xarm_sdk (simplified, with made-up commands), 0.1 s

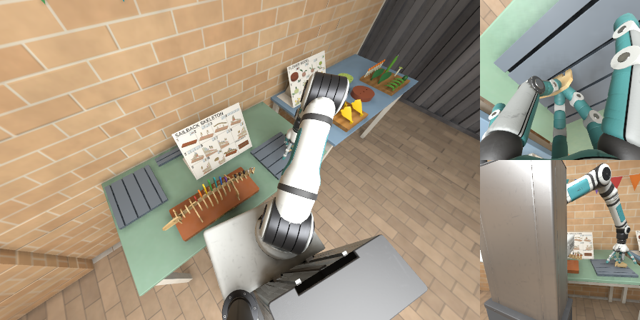R 480 -405 80, 1 0 -100, 97 25 1, 3, tips 0 -10 146, 101 -33 139, 6 7 147, -5 7 147, -100 -32 139. Base. Camera 7 155 913, 51 -23 -83, -41 -91 0
arm.set_servo_cartesian([480.1, -404.5, 79.9, 179.7, 0.0, 104.4])
arm.set_gripper_position(14)
arm.move_thumb(0.0, -9.9, 146.1)
arm.move_index(100.7, -32.6, 138.7)
arm.move_middle(6.4, 7.0, 147.3)
arm.move_ring(-5.4, 6.7, 146.9)
arm.move_little(-100.0, -32.2, 139.0)
base.move(0.0, 0.0, 0.0)

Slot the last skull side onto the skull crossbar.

arm.set_servo_cartesian([480.5, -404.1, 80.6, 179.7, 0.0, 104.4])
arm.set_gripper_position(0)
arm.move_thumb(0.0, 2.6, 138.2)
arm.move_index(93.9, -30.6, 142.6)
arm.move_middle(-2.7, -3.5, 138.6)
arm.move_ring(3.4, -4.6, 138.2)
arm.move_little(-92.9, -30.2, 143.1)
